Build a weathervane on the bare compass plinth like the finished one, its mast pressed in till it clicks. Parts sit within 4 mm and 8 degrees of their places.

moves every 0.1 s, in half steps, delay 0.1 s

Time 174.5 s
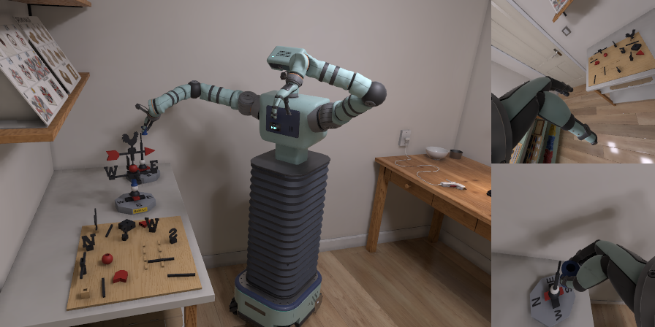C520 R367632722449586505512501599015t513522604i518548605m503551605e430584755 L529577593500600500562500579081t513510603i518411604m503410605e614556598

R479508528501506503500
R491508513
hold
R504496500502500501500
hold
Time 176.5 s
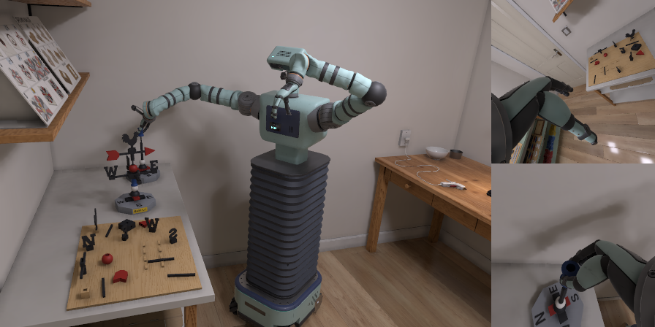C520 R361640730447584507518503598015t513522604i518548605m503551605e429588756 L529577593500600500562500579081t513510603i518411604m503410605e614556598

R504528500
R504514502
R502504501
R502500501
R504498500
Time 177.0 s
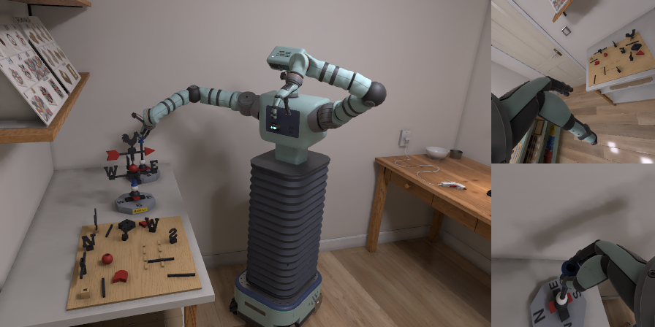C520 R361647730447584507518503598015t513522604i518548605m503551605e429590755 L529577593500600500562500579081t513510603i518411604m503410605e614556598

R504498500
hold
R504498502
hold
hold
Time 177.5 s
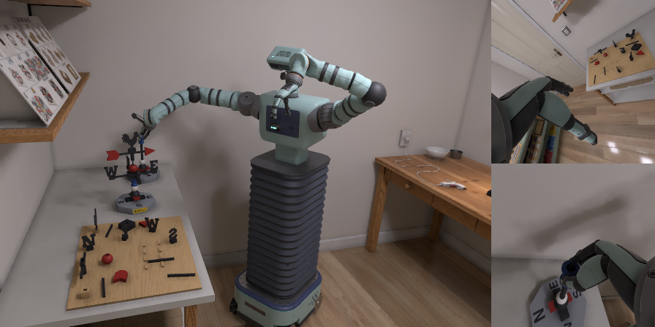C520 R361647730447585507518503598015t513522604i518548605m503551605e429590755 L529577593500600500562500579081t513510603i518411604m503410605e614556598

R502496501
R500498500
R503498499
hold
hold
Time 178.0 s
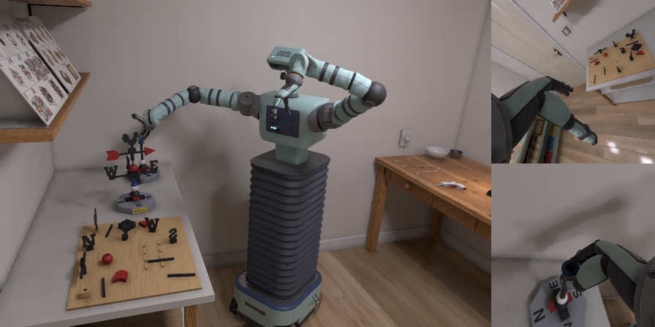C520 R361648730447585507518503598015t513522604i518548605m503551605e429591755 L529577593500600500562500579081t513510603i518411604m503410605e614556598

R504514502
R504532502
R502544501
R502548501t503516495m501496498
R504550500498500499500
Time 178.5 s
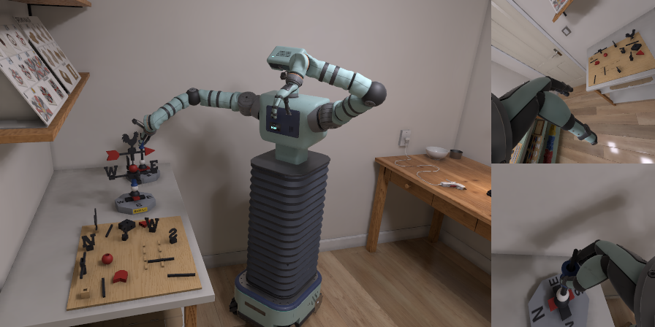C520 R361656730447585507518503598015t513522604i518548605m503551605e428594754 L529577593500600500562500579081t513510603i518411604m503410605e614556598

R504550502
R504546502
R504540502
R503526499499500502500
R504514502
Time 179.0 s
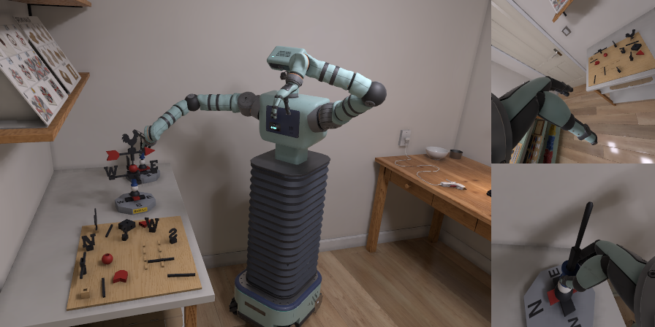C520 R361669730447585506518504598014t514523604i518548606m504551605e428601751 L529577593500600500562500579081t513510603i518411604m503410605e614556598

R504506502
hold
R503496499
hold
Rt501511497i499493497m500497499
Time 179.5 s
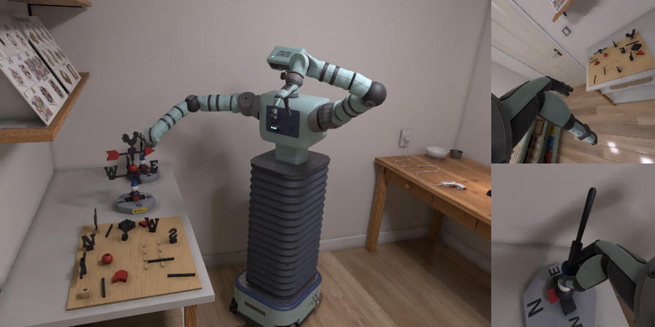C520 R362671730447585506518504598014t514522604i518548605m504551605e428602751 L529577593500600500562500579081t513510603i518411604m503410605e614556598

Rt500504499i499497499m500499500
Rt500499500i500501500m500501500
Rt500499500i500501500
Rt500498500i500502500m500502500
Rt500498500i500502500m500503500
Rt500495500i500507500m500507500
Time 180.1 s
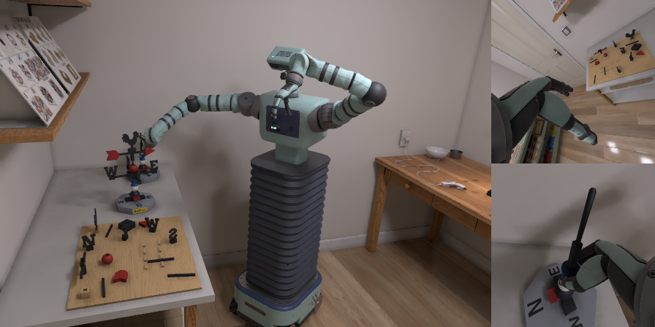C520 R362671730447585506518504598018t514520604i518550606m504552605e428602751 L529577593500600500562500579081t513510603i518411604m503410605e614556598

Rt500490500i500515500m500512500
Rt500490500i500516500m500513500
Rt499494500
Rt499499500
Rm499502500
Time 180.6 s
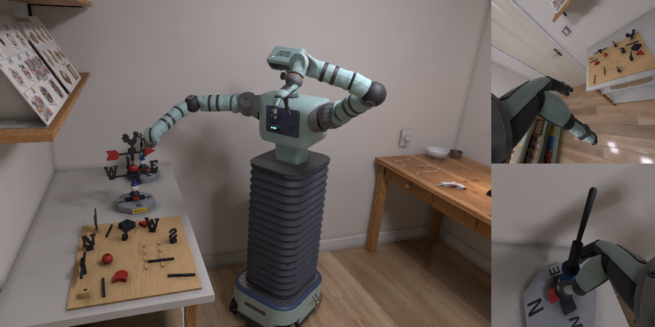C520 R362671730447585506518504598043t513510604i518566606m504566605e428602751 L529577593500600500562500579081t513510603i518411604m503410605e614556598

R504494500
R518482500
R533466497
R547454492
R552446486
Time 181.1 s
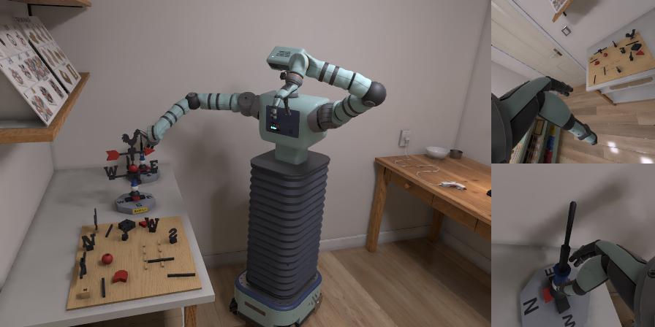C520 R368665729447584506518504598044t513511604i518568606m503568605e428597755 L529577593500600500562500579081t513510603i518411604m503410605e614556598

R537430480
R519412476
R512402472
R510400471
R511396474
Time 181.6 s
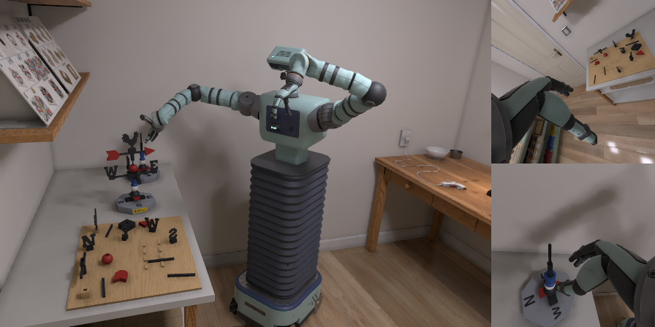C520 R373645723447584506518504598044t513511604i518568606m503568605e429589757 L529577593500600500562500579081t513510603i518411604m503410605e614556598

R511394474
R509392478495498502500
R506390483487496504500
R505394489480494508500
R504402493478494509500
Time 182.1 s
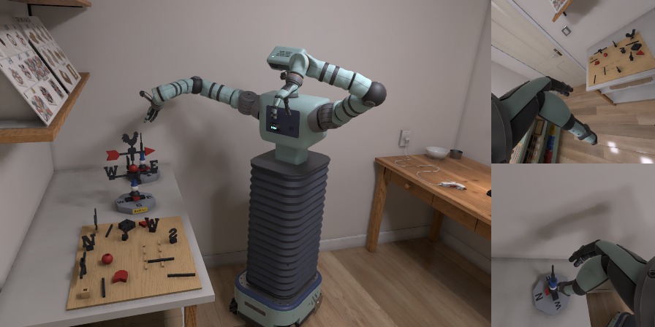C520 R375616717445583499515512598044t513511604i518568606m503568605e431579757 L529577593500600500562500579081t513510603i518411604m503410605e614556598

R498422499480494508500
R495446502487496504500
R497472501494498504500
hold
R502496501
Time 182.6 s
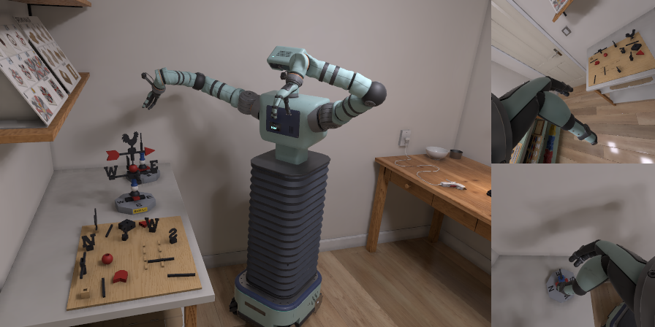C520 R374601716441579486511525596044t513511604i518568606m503568605e434574761 L529577593500600500562500579081t513510603i518411604m503410605e614556598

hold
hold
hold
B501501500
B506505500
B513510500
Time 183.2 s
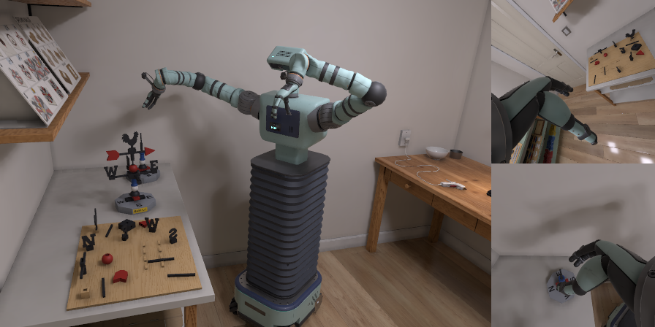C520 R374601716441579486511525596044t513511604i518568606m503568605e434574759 L529577593500600500562500579081t513510603i518411604m503410605e614556596

B519516500
B526521500
B532526500
B537531500
B541535501
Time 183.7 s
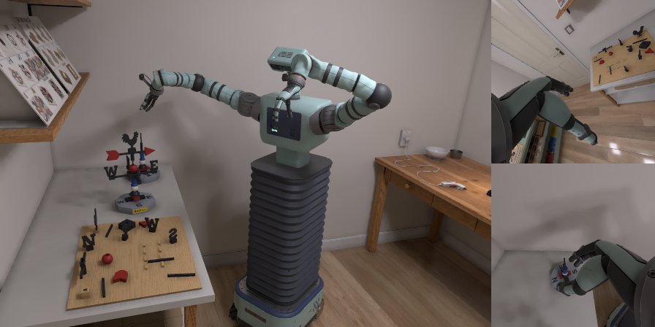C520 R374601698441579486511525596044t513511604i518568606m503568605e434574739 L530577575500600500562500579081t513510603i518411604m503410605e615556577

B545537501
B548539500
B551542500
B553544500
B553544500
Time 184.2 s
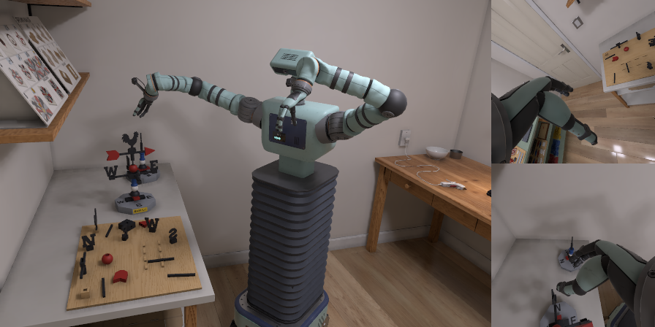C520 R375601668441579486511525596044t513511604i518568606m503568605e435574712 L531577545500600500561500579081t513510603i518411604m503410605e615556549

B553544501
B552543501
B551542500
B548540500
B545537500
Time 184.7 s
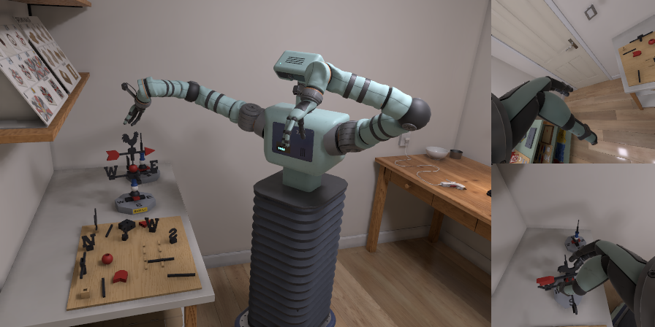C520 R376601629441579486510525596044t513511604i518568606m503568605e436574675 L532577507500600500561500579081t513510603i518411604m503410605e617556512

B541533500
B536529501
B530525501
B525521500
B519516500
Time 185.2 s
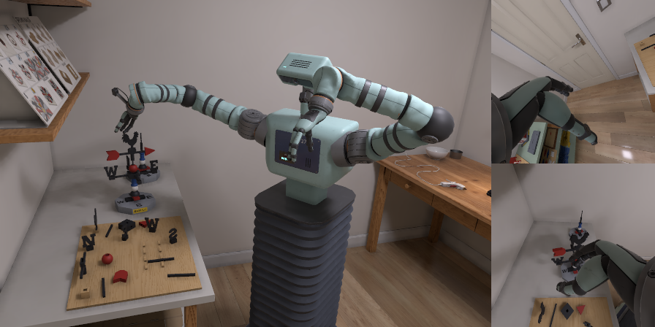C520 R377601599441579486510525596044t513511604i518568606m503568605e437574644 L533577477500600501561500579081t513510603i518411604m503410605e618556481

B512510500
hold
hold
hold
hold
